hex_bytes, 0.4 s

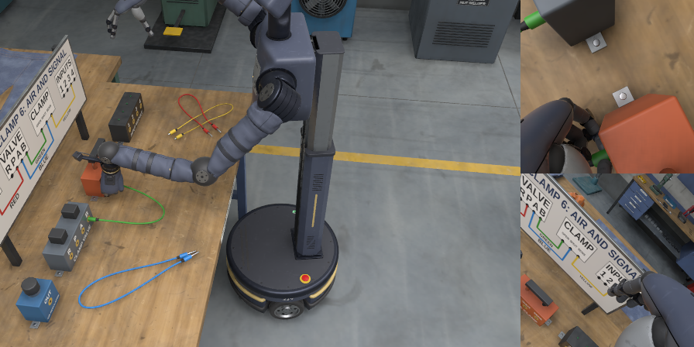R -400 837 1424, 0 100 0, -100 0 -8, 96, tips 15 -12 123, 21 106 124, 4 106 125, -13 107 122, -28 104 102. L -536 1330 1253, -16 69 71, 7 -71 70, 1, tips 14 -35 105, 19 -57 107, 6 -45 62, -10 -43 56, -22 -42 51. Base. Camera 1366, 0 72 70, 100 0 0

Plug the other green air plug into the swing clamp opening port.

8008008008008008000008008008008008008008008008008008008008008008007897EC7D0800800800FFF8008008008008008008008008008008008008008008008078007F9
